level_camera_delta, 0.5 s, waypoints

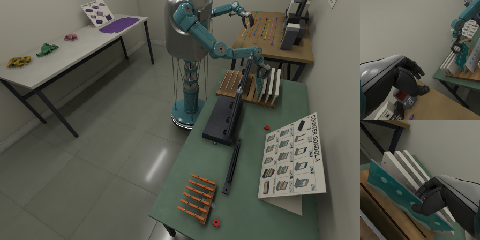R 587 749 1107, -5 100 2, 97 5 -22, 19, tips 15 30 124, 24 64 125, 6 63 125. L 576 547 1584, 30 87 -40, -52 50 70, 30, tips 15 -25 125, 23 -70 125, 6 -69 125. Base. Camera 1600, -4 74 67, 100 5 0

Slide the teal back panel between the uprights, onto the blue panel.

R500500500500500500486t500507500i500491500m500491500 L500500500500500500501t500501500i500500500m500500500 B500500500
